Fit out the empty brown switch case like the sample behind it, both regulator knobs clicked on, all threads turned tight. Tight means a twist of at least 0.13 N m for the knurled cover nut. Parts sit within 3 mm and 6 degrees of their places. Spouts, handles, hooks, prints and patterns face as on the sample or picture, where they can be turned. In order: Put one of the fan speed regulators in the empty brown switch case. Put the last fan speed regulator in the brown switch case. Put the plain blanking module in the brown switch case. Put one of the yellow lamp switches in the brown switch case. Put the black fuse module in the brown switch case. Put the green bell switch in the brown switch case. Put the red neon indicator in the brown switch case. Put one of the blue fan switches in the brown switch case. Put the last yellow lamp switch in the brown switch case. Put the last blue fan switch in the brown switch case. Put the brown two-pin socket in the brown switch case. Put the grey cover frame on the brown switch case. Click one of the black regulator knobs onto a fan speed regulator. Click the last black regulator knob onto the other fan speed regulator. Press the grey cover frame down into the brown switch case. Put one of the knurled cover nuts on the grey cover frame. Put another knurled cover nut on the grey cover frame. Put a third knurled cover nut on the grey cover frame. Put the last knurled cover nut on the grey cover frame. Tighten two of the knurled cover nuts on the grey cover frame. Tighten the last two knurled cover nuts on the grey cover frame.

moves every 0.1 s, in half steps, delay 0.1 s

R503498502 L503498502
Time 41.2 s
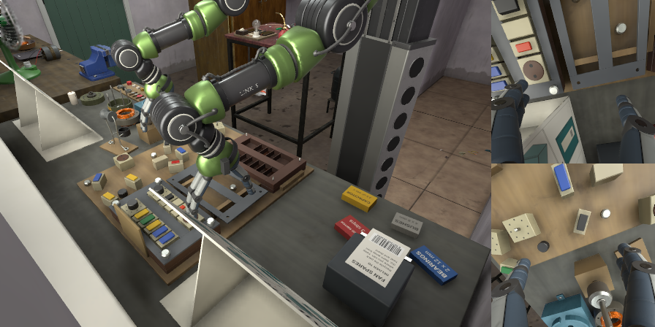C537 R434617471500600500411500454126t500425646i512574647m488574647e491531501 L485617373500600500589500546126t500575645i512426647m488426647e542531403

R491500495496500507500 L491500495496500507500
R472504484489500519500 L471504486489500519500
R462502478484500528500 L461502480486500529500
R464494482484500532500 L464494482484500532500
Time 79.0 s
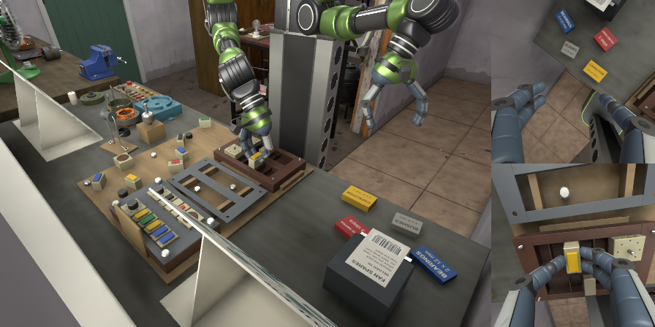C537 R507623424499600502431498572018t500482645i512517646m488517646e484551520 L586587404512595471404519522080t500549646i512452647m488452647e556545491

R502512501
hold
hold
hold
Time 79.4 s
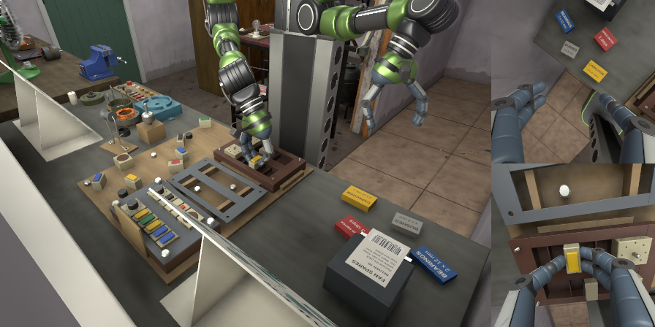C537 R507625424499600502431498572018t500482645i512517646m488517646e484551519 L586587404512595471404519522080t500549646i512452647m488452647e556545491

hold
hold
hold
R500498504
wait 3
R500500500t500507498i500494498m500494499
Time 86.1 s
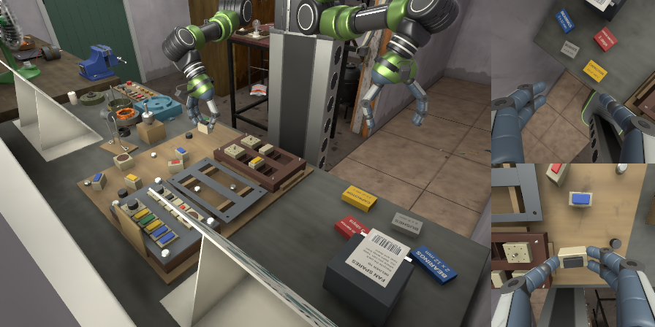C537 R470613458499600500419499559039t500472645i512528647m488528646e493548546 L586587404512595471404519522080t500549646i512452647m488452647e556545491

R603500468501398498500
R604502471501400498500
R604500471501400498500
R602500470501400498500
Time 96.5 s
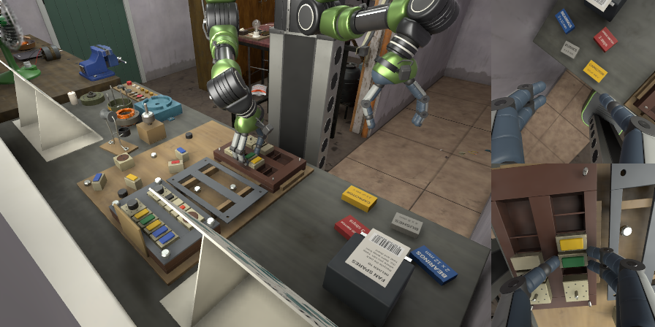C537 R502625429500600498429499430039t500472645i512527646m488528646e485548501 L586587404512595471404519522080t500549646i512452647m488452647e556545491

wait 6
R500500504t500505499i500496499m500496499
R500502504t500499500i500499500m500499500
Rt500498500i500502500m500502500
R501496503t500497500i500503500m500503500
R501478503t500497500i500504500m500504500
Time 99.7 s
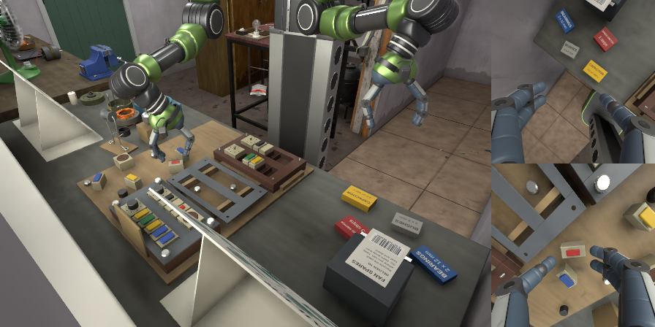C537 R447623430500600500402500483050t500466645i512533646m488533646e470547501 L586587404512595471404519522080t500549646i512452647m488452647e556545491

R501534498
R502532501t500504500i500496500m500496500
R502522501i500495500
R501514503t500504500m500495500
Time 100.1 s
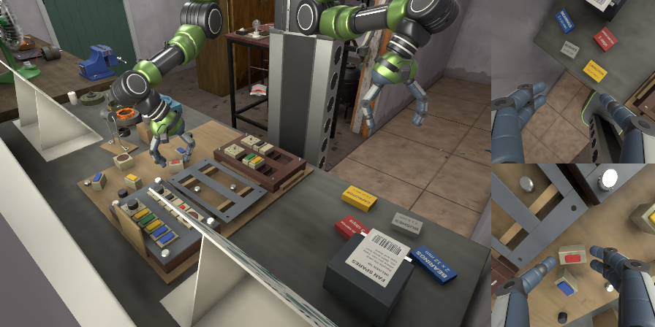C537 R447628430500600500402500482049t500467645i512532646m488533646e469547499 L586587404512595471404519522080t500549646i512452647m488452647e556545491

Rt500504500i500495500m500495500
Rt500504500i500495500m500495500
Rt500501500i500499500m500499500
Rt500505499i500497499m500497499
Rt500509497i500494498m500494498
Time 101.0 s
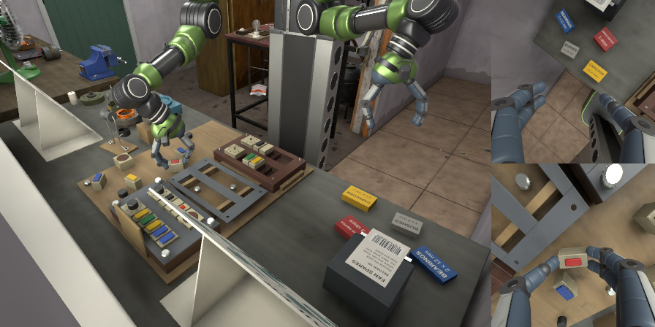C537 R447629430500600500402500482039t500472645i512527646m488527646e469547499 L586587404512595471404519522080t500549646i512452647m488452647e556545491

R520416505500496500500
R547414506499490502500
R584436510497482501500
R612464513497476501500
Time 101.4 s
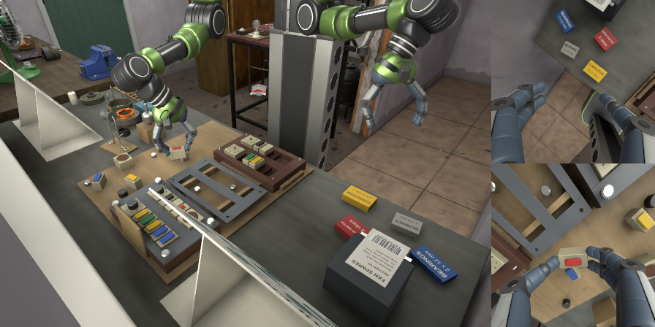C537 R451616430500600499402500478039t500472645i512527646m488527646e472548503 L586587404512595471404519522080t500549646i512452647m488452647e556545491

R627486514497472501500
R632496515500470500500
R632500515503468499500
R630500514504468497500
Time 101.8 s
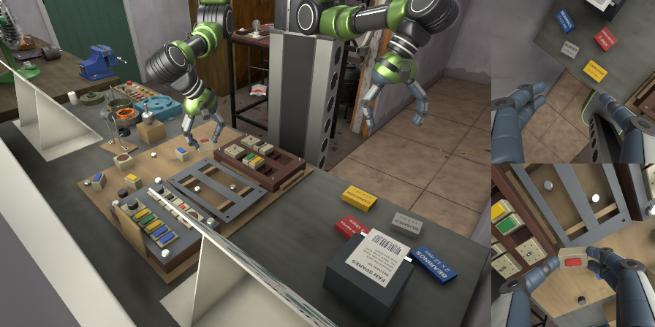C537 R473613432499600498407498462039t500472645i512527646m488527646e479550509 L586587404512595471404519522080t500549646i512452647m488452647e556545491

R629500515504468497500
R631500516501468498500
R631498516501468498500
R631498516499470497500
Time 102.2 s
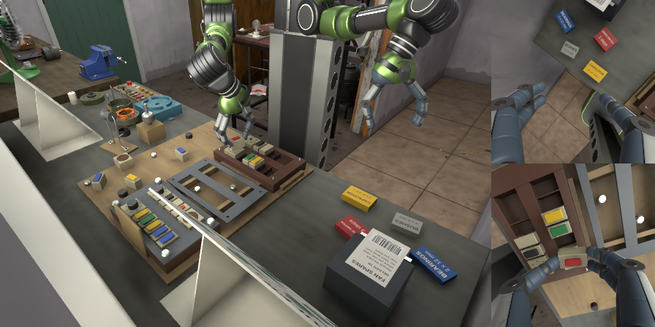C537 R495613435499600500416499445039t500472645i512527646m488527646e482550511 L586587404512595471404519522080t500549646i512452647m488452647e556545491

R627500514499470497500
R608508512501474498500
R575518510501482498500
R540520506
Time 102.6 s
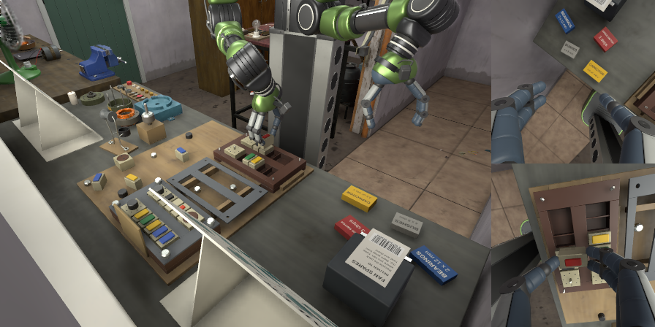C537 R516614437499600500427500432039t500472645i512527646m488527646e486550509 L586587404512595471404519522080t500549646i512452647m488452647e556545491

R517514503498496499500
hold
hold
hold
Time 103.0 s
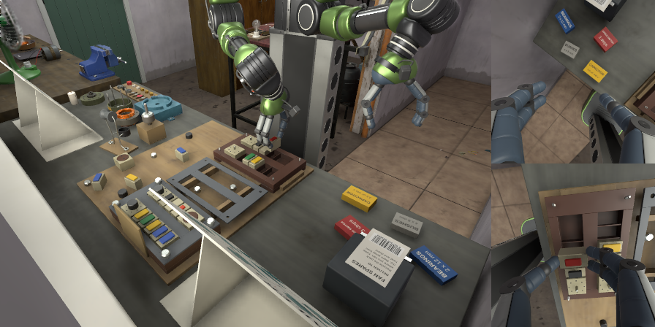C537 R520616437500600500429500430039t500472645i512527646m488527646e487550508 L586587404512595471404519522080t500549646i512452647m488452647e556545491

R499510502498500499500
R501520503496498500500
R500526504496498500500
R500526504496498500500
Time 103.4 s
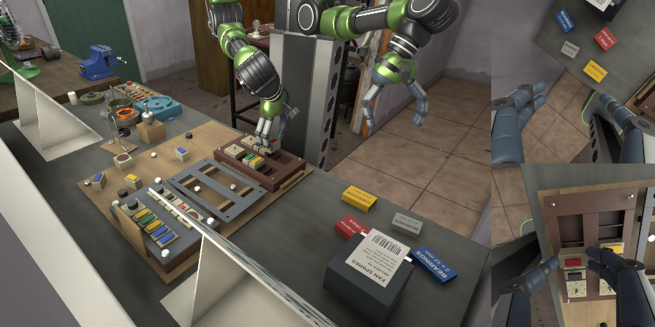C537 R520619437500600499429499429039t500472645i512527646m488527646e487550508 L586587404512595471404519522080t500549646i512452647m488452647e556545491

R501524503
R501522503
R502520501
R500518500
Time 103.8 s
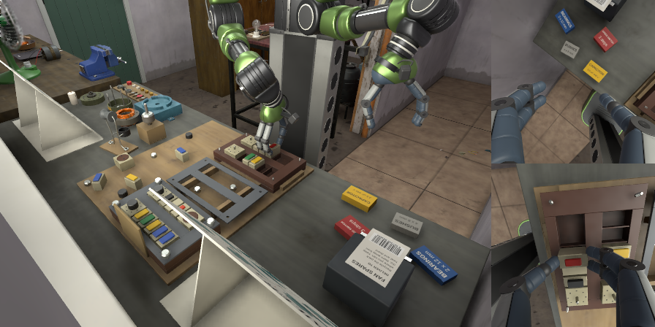C537 R520623437500600497430498429039t500472645i512527646m488527646e487550508 L586587404512595471404519522080t500549646i512452647m488452647e556545491

R499512502
R499506502
hold
hold
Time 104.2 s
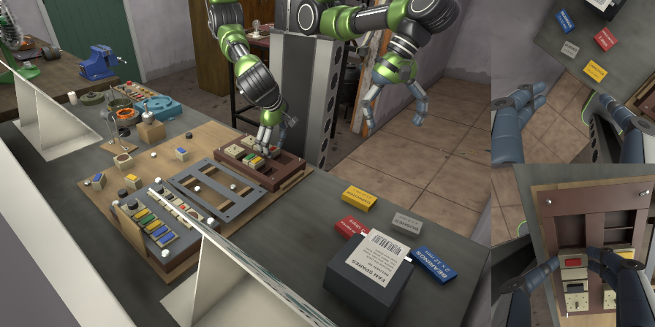C537 R520625437500600497430498429039t500472645i512527646m488527646e487550508 L586587404512595471404519522080t500549646i512452647m488452647e556545491

hold
R501500503t500507499i500493499m500494499
R501502503t500502500i500498500m500498500
Rt500499500i500501500m500501500
R499496502t500498500i500502500m500502500
R499478502t500497500i500503500m500504500
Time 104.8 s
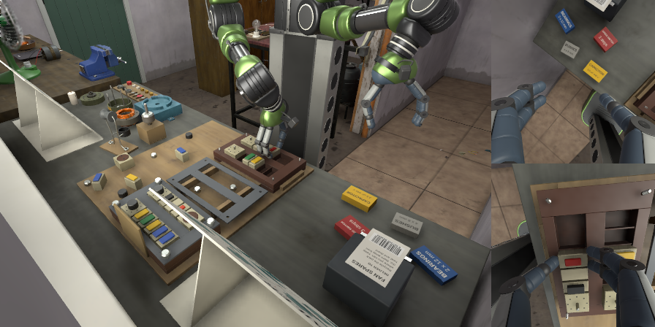C537 R520625437500600497430498429041t500470645i512528647m488528646e487550508 L586587404512595471404519522080t500549646i512452647m488452647e556545491

R493458501500504500500t500497500i500504500m500504500
R462448495500522500500t500497500
R425450487500540500500i500503500
R392466483502558501500t500498500
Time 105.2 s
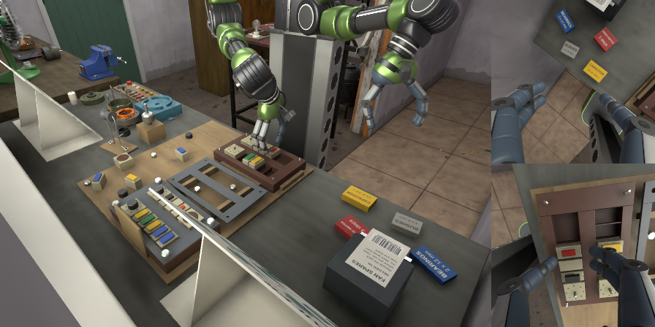C537 R516619436500600497425498434048t500467645i512532647m488532646e486550509 L586587404512595471404519522080t500549646i512452647m488452647e556545491

R376482480502566501500m500501500
R369494479500570500500
R367500480500570500500
R368500478500572500500
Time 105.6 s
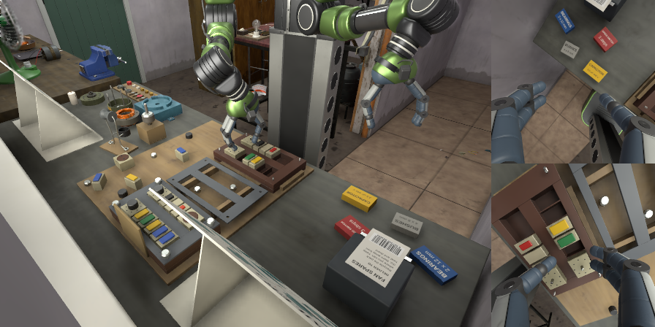C537 R495616433500600498406499467050t500466645i512533647m488533646e483551513 L586587404512595471404519522080t500549646i512452647m488452647e556545491

R368500478502572501500
R368500478501572503500
R368500478501570503500
R368498478499570502500
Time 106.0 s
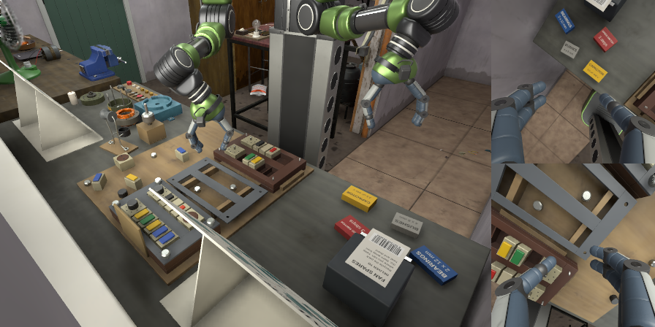C537 R472616429500600499400500509050t500466645i512533647m488533646e480551513 L586587404512595471404519522080t500549646i512452647m488452647e556545491

R366498477500570500500
R366498477500572500500
R369500476499572502500
R369498476499572502500
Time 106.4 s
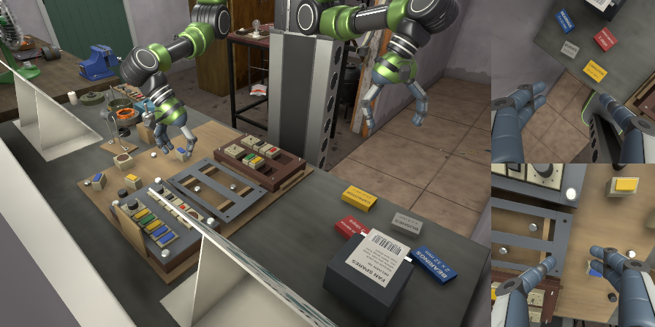C537 R449616425500600500413500550050t500466645i512533647m488533646e475550509 L586587404512595471404519522080t500549646i512452647m488452647e556545491

R368500478501570503500
R368498478500570500500
R368498478500570500500
R369498476499572502500
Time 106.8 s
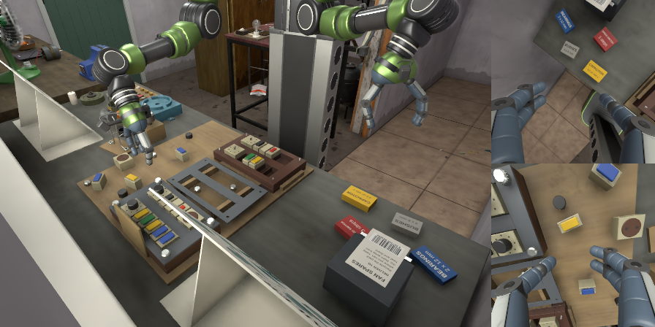C537 R426616421501600500442500581050t500466645i512533647m488533646e468548504 L586587404512595471404519522080t500549646i512452647m488452647e556545491

R369500476499570502500
R374508479499568502500
R385518481499562502500
R420530487501544503500
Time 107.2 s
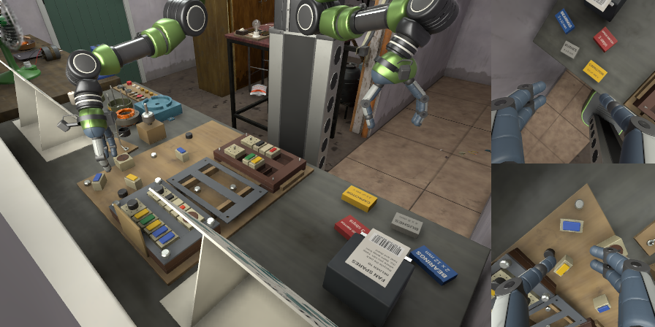C537 R403617417501600500480500598050t500466645i512533647m488533646e458543497 L586587404512595471404519522080t500549646i512452647m488452647e556545491

R458536493501524503500
R487528499
R497514501499502502500
hold
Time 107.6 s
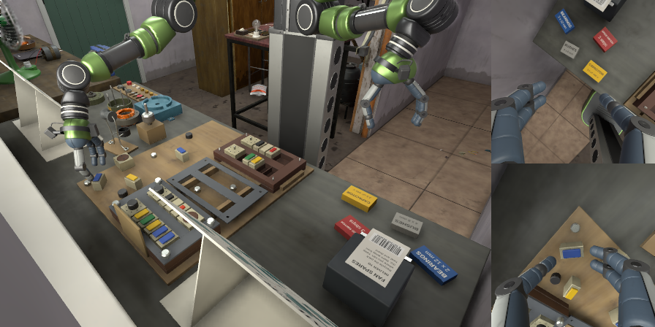C537 R395622415500600501495499600050t500466645i512533647m488533646e451539492 L586587404512595471404519522080t500549646i512452647m488452647e556545491

hold
hold
hold
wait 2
R503498499
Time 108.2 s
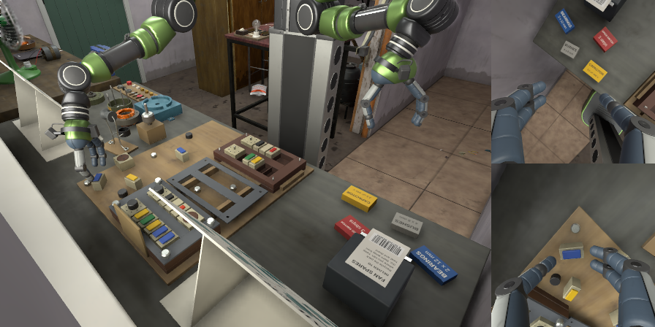C537 R395623415500600500495500600050t500466645i512533647m488533646e451539492 L586587404512595471404519522080t500549646i512452647m488452647e556545491

hold
hold
hold
R503510499
R504524497
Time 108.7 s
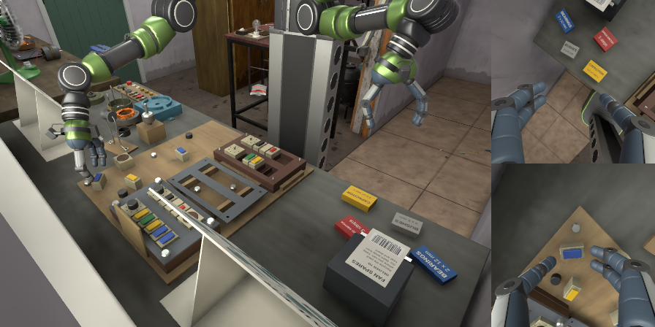C537 R395623415500600500495500600050t500466645i512533647m488533646e451539492 L586587404512595471404519522080t500549646i512452647m488452647e556545491

R504532497
R503530499t500504500i500496500m500496500
R502522501i500495500
R501514503t500505500i500495500m500495500
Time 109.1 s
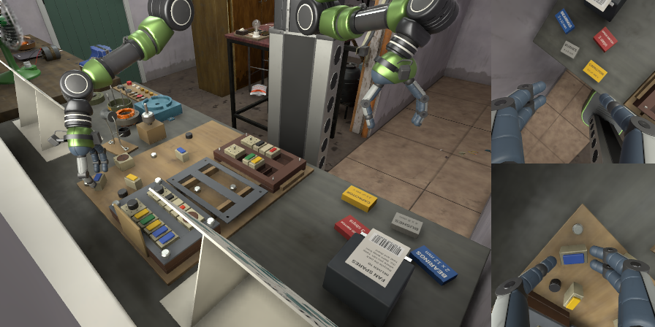C537 R395628414500600500495500600047t500467645i512532647m488532646e449538489 L586587404512595471404519522080t500549646i512452647m488452647e556545491

Rt500504500i500495500m500495500
Rt500504500i500495500m500495500
Rt500501500i500499500m500499500
Rt500505499i500496499m500497499
Rt500510497i500493498m500494498
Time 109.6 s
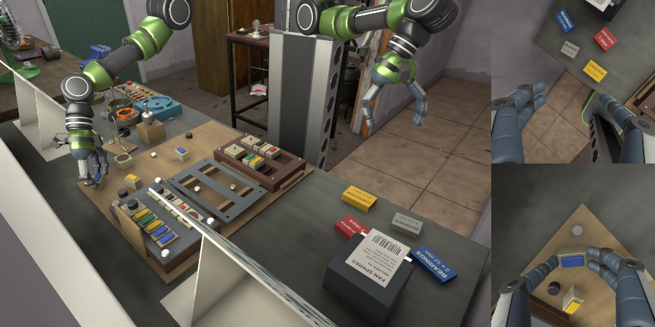C537 R395629415500600500495500600041t500470645i512528647m488528647e448537489 L586587404512595471404519522080t500549646i512452647m488452647e556545491

Rt500511497i500492498m500493498
R502488501t500511497i500491498m500492498
R502468501
R511440501500496500500
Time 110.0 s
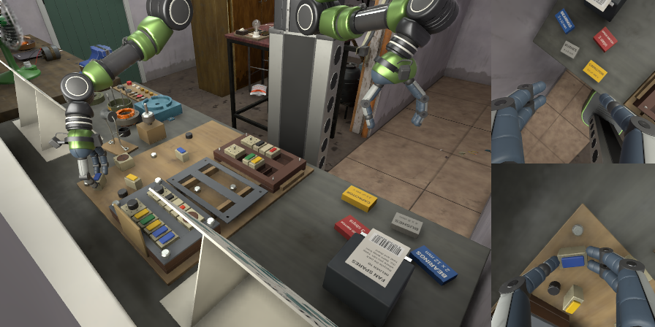C537 R395629415500600500495500600039t500472645i512527647m488528646e448537489 L586587404512595471404519522080t500549646i512452647m488452647e556545491

R524414502500488500500
R554414503500472500500
R588436503500454500500
R617466504500438500500
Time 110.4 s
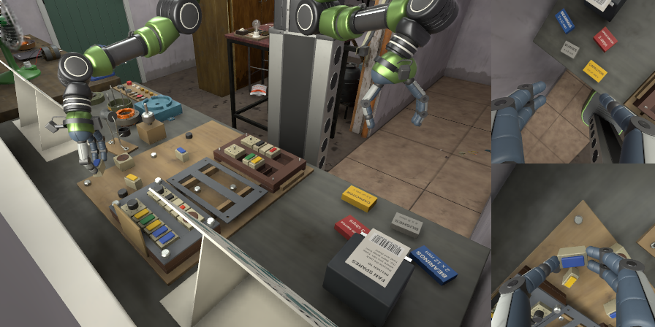C537 R400616414500600500485500599039t500472645i512527647m488528646e454541494 L586587404512595471404519522080t500549646i512452647m488452647e556545491

R631486503500430500500
R635496500500426500500
R635500500501426498500
R634500502501426498500
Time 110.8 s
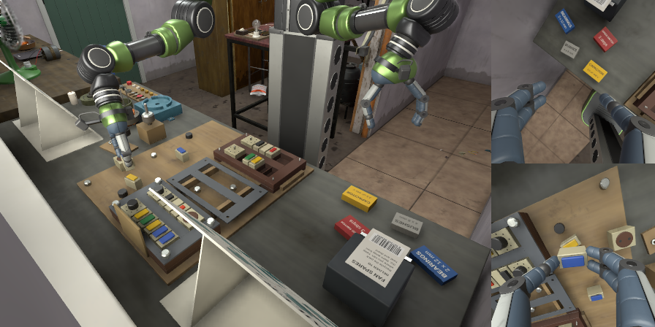C537 R422613415499600500447499585039t500472645i512527647m488528646e463545498 L586587404512595471404519522080t500549646i512452647m488452647e556545491

R634500502499426497500
R634498502499428497500
R636500503501428498500
R634498502501428498500
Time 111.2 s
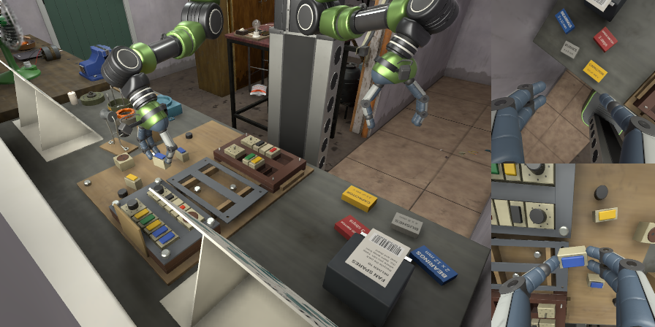C537 R445613415499600500416500554039t500472645i512527647m488528646e470547500 L586587404512595471404519522080t500549646i512452647m488452647e556545491

R633498504501426498500
R633498504501426498500
R634498502501428498500
R634500502499428497500
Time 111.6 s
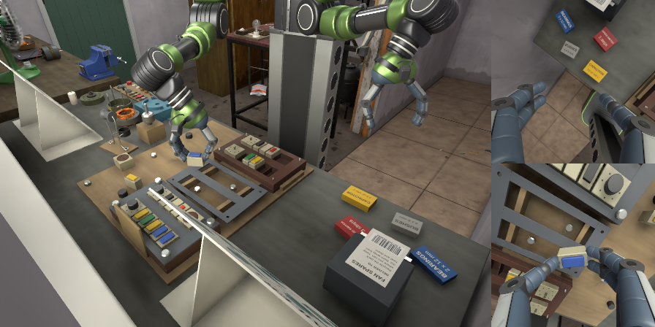C537 R468613415499600500401499513039t500472645i512527647m488528646e475548500 L586587404512595471404519522080t500549646i512452647m488452647e556545491

R633500504499428497500
R633500504501426498500
R633498504500426500500
R633498504500428500500
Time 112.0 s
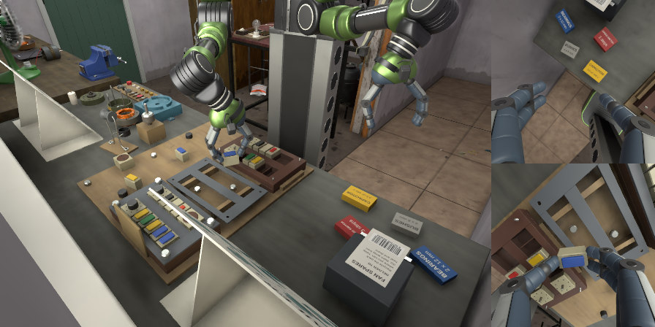C537 R491613415500600500405500469038t500472645i512527647m488528646e480547496 L586587404512595471404519522080t500549646i512452647m488452647e556545491

R631500503501430498500
R611506503501440498500
R577516502501458498500
R542520503499476497500
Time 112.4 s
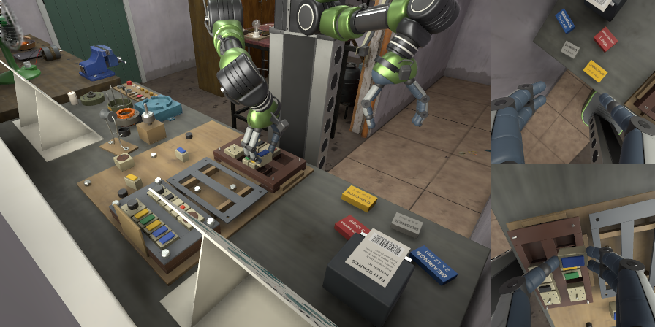C537 R513614415499600500424500435038t500472645i512527647m488528646e487544488 L586587404512595471404519522080t500549646i512452647m488452647e556545491

hold
hold
R500500504500500500500
hold
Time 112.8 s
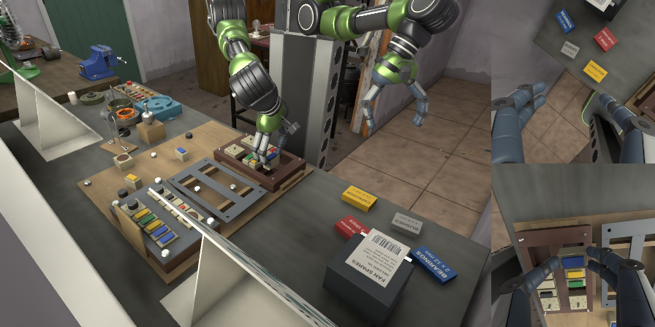C537 R516616415501600500429500429038t500472645i512527647m488528646e490543486 L586587404512595471404519522080t500549646i512452647m488452647e556545491

hold
R499498502
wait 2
R496498503
hold
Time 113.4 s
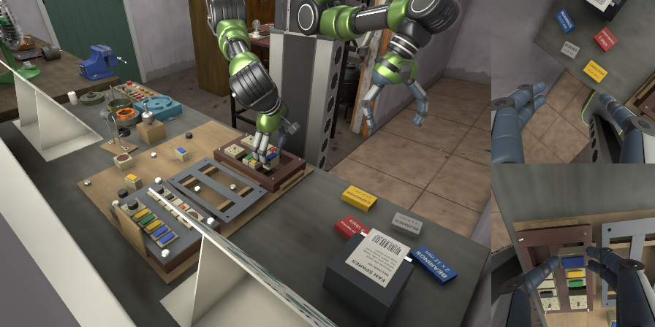C537 R516616415500600500429500430038t500472645i512527647m488528646e490543486 L586587404512595471404519522080t500549646i512452647m488452647e556545491

hold
hold
hold
R501510503496502503500
R502520505492502502500
